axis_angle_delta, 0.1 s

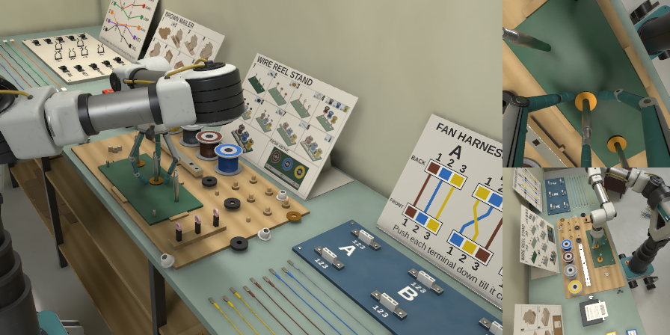R 432 -63 30, -1 2 -100, -41 91 2, 46, tips 0 -29 199, 25 15 199, -25 15 199. Base. Camera -113 -1109 747, 55 66 -50, 78 -62 5

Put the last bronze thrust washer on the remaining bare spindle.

position: 0.3 -0.5 2.7; gripper: 4.6; thumb: 0.0 0.0 0.0; index: -0.1 0.0 0.0; middle: 0.0 0.0 0.0
